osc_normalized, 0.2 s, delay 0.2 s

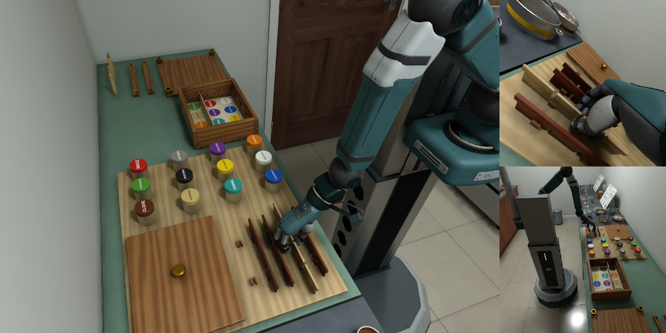R 75 -460 43, -1 0 -100, 1 -100 0, 15, tips 15 32 124, 24 62 125, 7 61 125. Base. Camera 485 -715 767, -68 23 -70, 31 95 1

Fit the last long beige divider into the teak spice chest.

[0.000, 0.000, 0.000, 0.000, 0.000, 0.000, 1.00, 0.000, 0.024, 0.001, 0.000, -0.027, 0.001, 0.000, -0.020, 0.001, 0.000, 0.000, 0.000]
